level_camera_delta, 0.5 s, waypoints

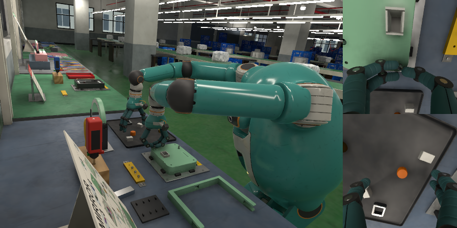R -145 429 1071, -1 100 1, -61 0 -79, 121, tips 0 -69 145, 12 69 146, -12 69 146. L -32 439 872, -1 100 0, -86 -1 -50, 3, tips 0 12 129, 12 -10 130, -12 -8 129. Base. Camera 483, 3 31 95, 100 -9 0

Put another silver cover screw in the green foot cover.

R500500500500500500490t500502501i500492501m500492501 L500500500500500500509t500504500i500496500m500494501
